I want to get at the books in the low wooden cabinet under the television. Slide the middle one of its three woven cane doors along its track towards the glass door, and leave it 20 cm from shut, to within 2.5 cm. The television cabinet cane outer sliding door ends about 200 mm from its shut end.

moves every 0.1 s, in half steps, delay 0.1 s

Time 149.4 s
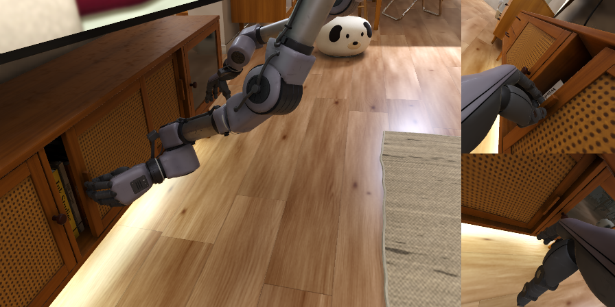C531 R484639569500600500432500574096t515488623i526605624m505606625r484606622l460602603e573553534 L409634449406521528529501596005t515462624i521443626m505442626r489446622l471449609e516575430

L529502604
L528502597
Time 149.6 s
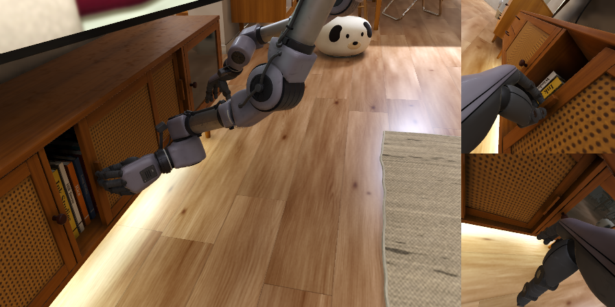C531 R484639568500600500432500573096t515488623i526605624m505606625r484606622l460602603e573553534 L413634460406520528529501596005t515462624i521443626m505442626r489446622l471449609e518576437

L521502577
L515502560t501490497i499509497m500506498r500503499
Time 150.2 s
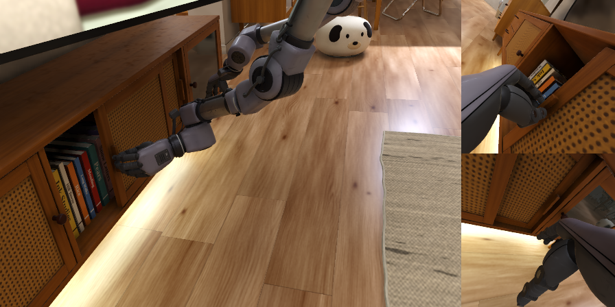C531 R484639568500600500432500573096t515488623i526605624m505606625r484606622l460602603e573553534 L418634477406520528529501596007t515463624i522440626m505440626r488444622l471449609e520575451

Lt500502500i500500499m500500499r500499500
Lt500504500i500499499m500498499r500497500l499496500
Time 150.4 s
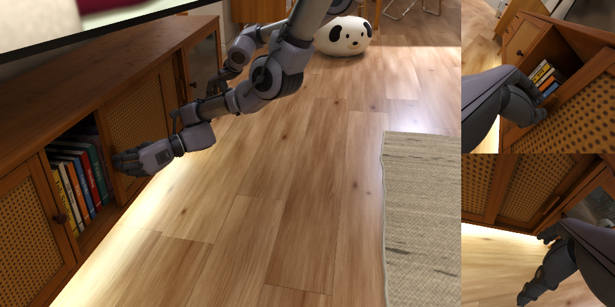C531 R484639569500600500432500573096t515488623i526605624m505606625r484606622l460602603e573553534 L418634477406520528529501596009t515463624i522439626m505439626r488443622l471448609e520575451

Lt500507500i501494499m500494499r499491500l499495500
Lt500510501i501491499m500491499r499491499l497487500
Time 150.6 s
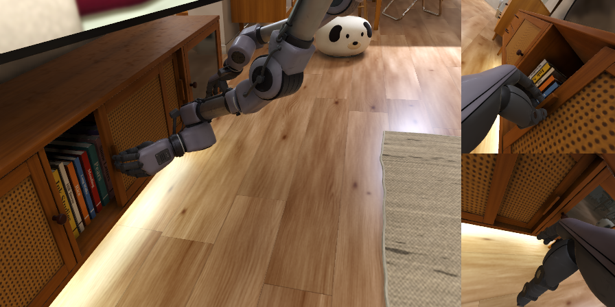C531 R484639569500600500432500573096t515488623i526605624m505606625r484606622l460602603e573553534 L418634478406520528529501596013t515466624i522438626m505437626r488442622l470446609e520575451

L500500504t500512501i501487499m500487499r499485499l496483500
L506498496t500511500r499487499l497485500
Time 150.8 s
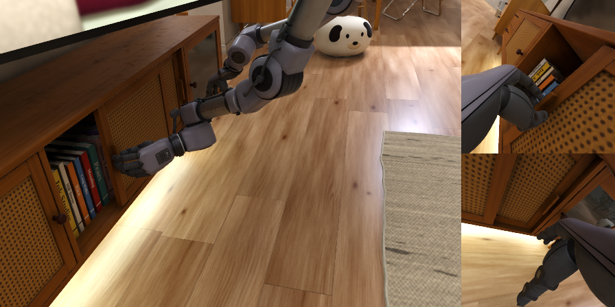C531 R484638569500600500432500574096t515488623i526605624m505606625r484606622l460602603e573553534 L418634479406520529529500596025t515472624i522432625m505432625r488435622l469438609e520575451

L517496490t500507500i500495500m500495500r499492500l498490500
L539492483i500500501m500500501
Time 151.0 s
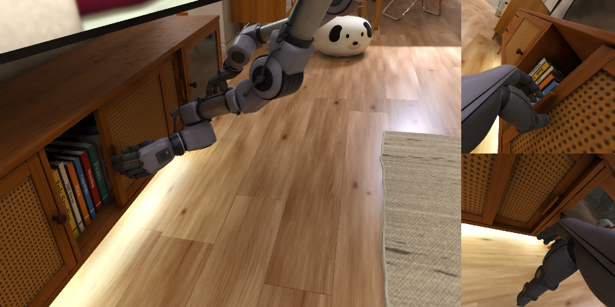C531 R484638569500600500432500574096t515488623i526605624m505606625r484606622l460602603e573553534 L419634478406520529529500596039t515479624i523425625m505424625r487426621l467428609e522577448

L562490480m500501500
L579486476m500501500
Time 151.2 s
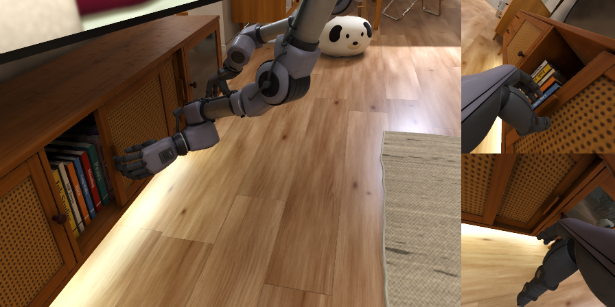C531 R483638569500600500432500573096t515488623i526605624m505606625r484606622l460602603e573553534 L422633477406521529529500596041t515480624i523424625m505424625r487425621l466426610e525578446

L579484476
L567486477
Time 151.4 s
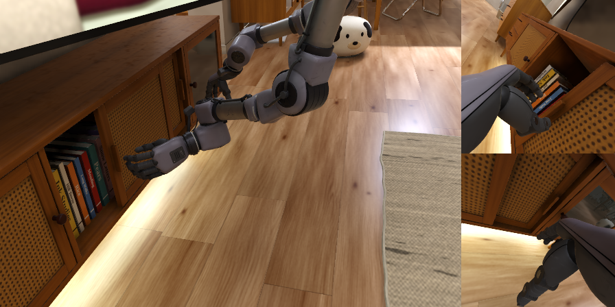C531 R484638569500600500432500573096t515488623i526605624m505606625r484606622l460602603e573553534 L433631473407521529529500596040t515481624i523425626m505425625r487425621l466425610e537582435

L550488483
L527492491
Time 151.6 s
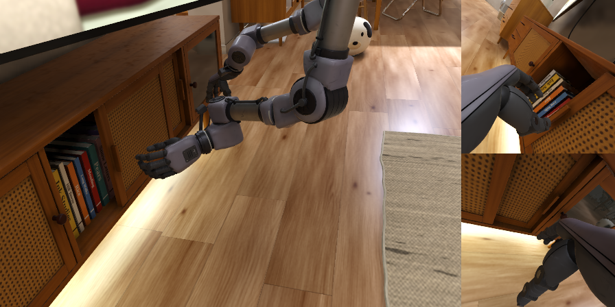C531 R484639569500600500432500573096t515488623i526605624m505606625r484606622l460602603e573553534 L439630472407521529529500596040t515481624i523425626m505425625r487425621l466425610e541582433

L507498499
hold
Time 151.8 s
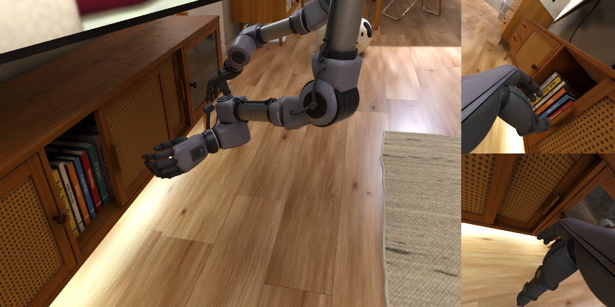C531 R484639569500600500432500573096t515488623i526605624m505606625r484606622l460602603e573553534 L442629470406521529529500596040t515481624i523425626m505425625r487425621l466425610e544583430

hold
hold
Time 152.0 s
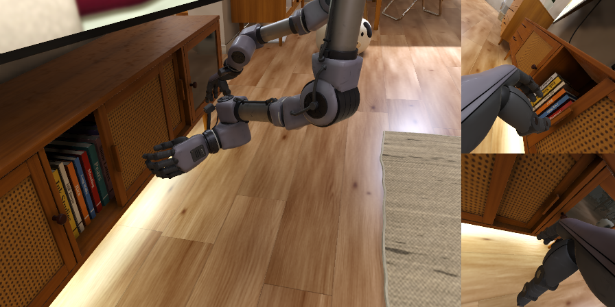C531 R484638569500600500432500573096t515488623i526605624m505606625r484606622l460602603e573553534 L442629471406520529529500596040t515481624i523425626m505425625r487425621l466425610e544583431

hold
hold
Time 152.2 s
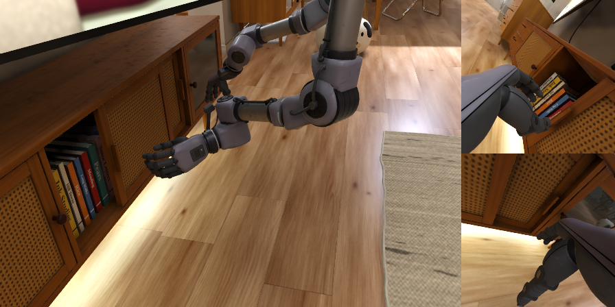C531 R484638569500600500432500573096t515488623i526605624m505606625r484606622l460602603e573553534 L442629471406520529529500596040t515481624i523425626m505425625r487425621l466425610e544583431

hold
hold
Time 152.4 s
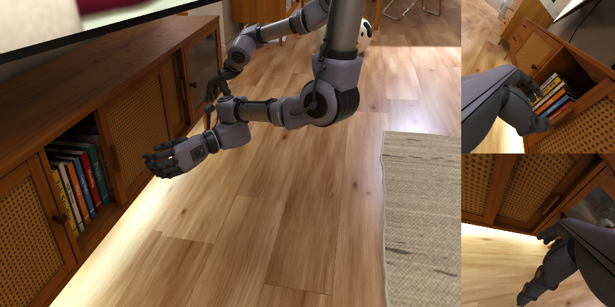C531 R484638569500600500432500573096t515488623i526605624m505606625r484606622l460602603e573553534 L442629471406520529529500596040t515481624i523425626m505425625r487425621l466425610e544583431

hold
hold
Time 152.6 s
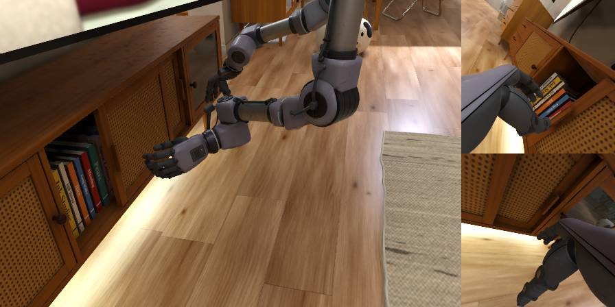C531 R484638569500600500432500573096t515488623i526605624m505606625r484606622l460602603e573553534 L442629471406520529529500596040t515481624i523425626m505425625r487425621l466425610e544583431

hold
hold
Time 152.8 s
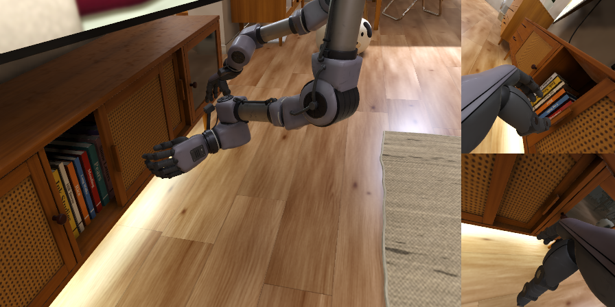C531 R484638569500600500432500573096t515488623i526605624m505606625r484606622l460602603e573553534 L442629471406520529529500596040t515481624i523425626m505425625r487425621l466425610e544583431

hold
hold
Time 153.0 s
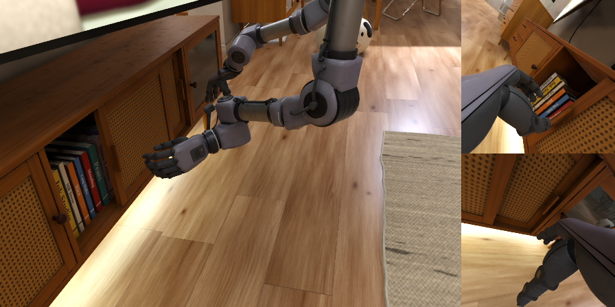C531 R484638569500600500432500573096t515488623i526605624m505606625r484606622l460602603e573553534 L442629471406520529529500596040t515481624i523425626m505425625r487425621l466425610e544583431

done
